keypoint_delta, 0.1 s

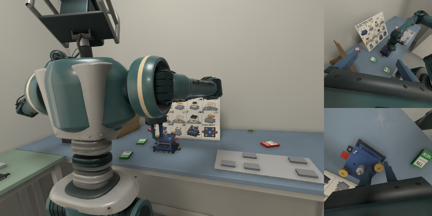R -52 329 861, 0 100 0, -89 0 -46, 33. L -344 -9 914, 80 56 21, 17 12 -98, 110. Base. Camera 419, -2 20 98, 100 8 0

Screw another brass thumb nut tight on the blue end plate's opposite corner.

R500500500497500505503500495
